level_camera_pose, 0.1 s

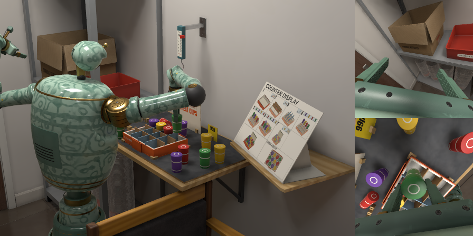R -9 865 2248, 1 100 0, -13 0 -99, 51. L -847 610 2588, 19 40 89, 75 53 -40, 110. Base. Camera 1033, 0 36 93, 100 1 0
R498716812501600500487500401051 L288653897519540589575553460110 B500500500

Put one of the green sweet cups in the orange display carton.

R497719812500600500487500401046
